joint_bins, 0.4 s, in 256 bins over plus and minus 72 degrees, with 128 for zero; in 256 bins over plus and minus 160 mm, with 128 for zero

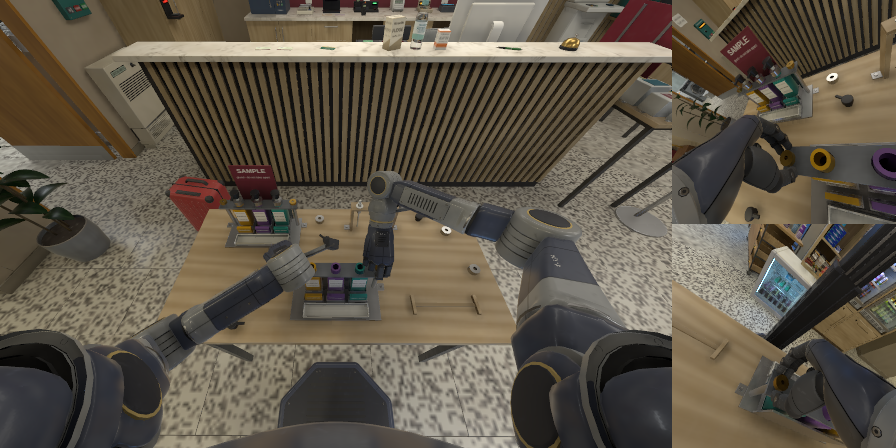R joints 25 72 -93 71 102 -104 -128, 406 -125 146, 0 0 -100, -100 7 0, 26, tips 15 26 124, 23 67 125, 6 67 125, -9 40 65, -21 39 59. L joints 44 33 -94 116 -4 -108 82, 404 126 146, 0 0 -100, -86 -50 0, 26, tips 16 -26 125, 24 -67 125, 6 -67 125, -10 -41 66, -22 -39 60. Torso joints 651. Base. Head 0 52. Camera 109 0 725, 61 0 -79, 0 -100 0

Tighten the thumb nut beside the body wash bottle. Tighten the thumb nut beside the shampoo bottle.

130 127 129 128 129 129 133 50 128 129 128 129 122 128 128 127 128 128 128 128 128 128 128 132 129 125 130 130 132 124 10 128 123 127 128 132 127 128 132 127 128 128 128 128 128 128 128 128 128 128 128 128
